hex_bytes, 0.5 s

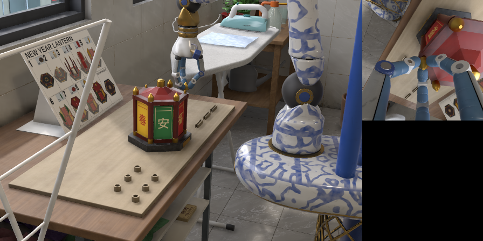R 29 477 1536, 0 100 0, -97 0 23, 11, tips 0 -12 145, 13 8 145, -12 7 145. Base. Camera 671, 1 36 93, 100 -3 0

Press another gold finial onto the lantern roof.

80180088E800800800ECE800800800800800800800800800800800800
